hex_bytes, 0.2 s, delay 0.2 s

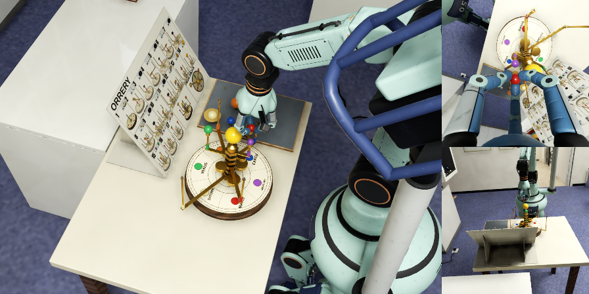R 120 992 762, -1 100 1, -94 -1 34, 14, tips 0 -15 146, 13 7 146, -14 7 146. Base. Camera 1265, 4 82 58, 100 -4 0

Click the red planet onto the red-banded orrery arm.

9FB78C867800800800FF7800800800800800800800800800800800800
